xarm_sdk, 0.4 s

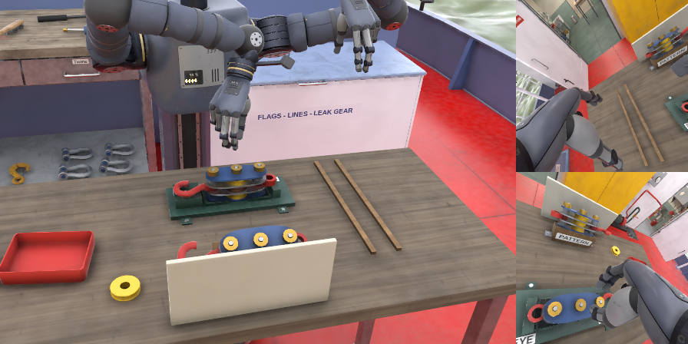R 421 -5 169, 0 0 -100, 76 -64 0, 31, tips 16 25 124, 23 70 125, 6 70 124, -10 40 65, -22 39 59. L 405 275 331, 0 0 -100, -100 0 0, 96, tips 15 12 123, 23 -106 124, 6 -106 125, -10 -40 66, -21 -39 60. Base. Camera 1387 -341 734, -78 32 -54, 35 93 4
right.set_servo_cartesian([421.4, -5.1, 168.6, 179.9, 0.1, 49.8])
right.set_gripper_position(272)
right.move_thumb(15.7, 24.6, 123.6)
right.move_index(23.3, 70.3, 125.2)
right.move_middle(6.4, 70.5, 124.4)
right.move_ring(-9.8, 39.9, 65.2)
right.move_little(-21.7, 39.2, 59.0)
left.set_servo_cartesian([405.5, 274.8, 330.8, 180.0, 0.0, -90.0])
left.set_gripper_position(850)
left.move_thumb(15.1, 12.3, 123.0)
left.move_index(23.2, -105.6, 124.3)
left.move_middle(6.1, -106.2, 125.3)
left.move_ring(-9.8, -40.3, 66.4)
left.move_little(-21.5, -38.5, 59.8)
base.move(0.0, 0.0, 0.0)

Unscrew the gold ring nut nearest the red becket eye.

right.set_servo_cartesian([420.9, -5.2, 168.2, 179.9, 0.0, 49.9])
right.set_gripper_position(314)
right.move_thumb(14.7, 21.6, 124.6)
right.move_index(23.3, 72.3, 125.2)
right.move_middle(6.4, 72.5, 125.4)
right.move_ring(-9.9, 39.9, 65.5)
right.move_little(-21.5, 38.6, 59.2)
left.set_servo_cartesian([405.4, 273.6, 331.5, 180.0, 0.0, -90.0])
left.move_thumb(15.0, 12.0, 123.1)
left.move_index(23.1, -105.7, 124.2)
left.move_middle(6.2, -106.2, 125.3)
left.move_ring(-9.8, -40.5, 66.4)
left.move_little(-21.3, -38.5, 59.7)
base.move(0.1, 0.0, 0.0)
